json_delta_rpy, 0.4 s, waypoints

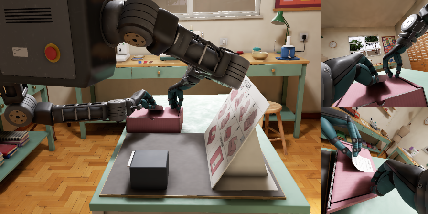R 576 -160 910, 4 6 -100, 42 90 8, 12, tips 14 34 124, 21 60 125, 4 61 125, -12 61 122. L 489 -85 937, 71 -36 -61, -70 -22 -68, 0, tips 15 -41 124, 21 -52 125, 4 -54 126, -13 -55 121. Base. Camera -751 -615 1362, 88 35 -31, 36 -93 -3

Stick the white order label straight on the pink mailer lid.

{"right": {"position": {"x": -7.5, "y": 30.6, "z": 19.7}, "rotation": {"roll": -1.0, "pitch": 0.7, "yaw": 0.1}, "grip": 0.15, "thumb": {"thumb_x": 2.8, "thumb_y": -3.0, "thumb_z": 1.0}, "index": {"index_x": 0.0, "index_y": 0.2, "index_z": 0.1}, "middle": {"middle_x": 0.1, "middle_y": -0.6, "middle_z": 0.5}, "ring": {"ring_x": 0.0, "ring_y": -0.1, "ring_z": 0.0}}, "left": {"position": {"x": -1.0, "y": 0.5, "z": -0.5}, "thumb": {"thumb_x": 1.8, "thumb_y": -6.1, "thumb_z": -2.0}, "index": {"index_x": -0.5, "index_y": 4.3, "index_z": -1.2}, "middle": {"middle_x": 0.1, "middle_y": 1.5, "middle_z": -0.7}, "ring": {"ring_x": 0.0, "ring_y": 0.1, "ring_z": 0.0}}, "base": {"forward": 0.0, "left": 0.1, "turn_left": 0.0}}
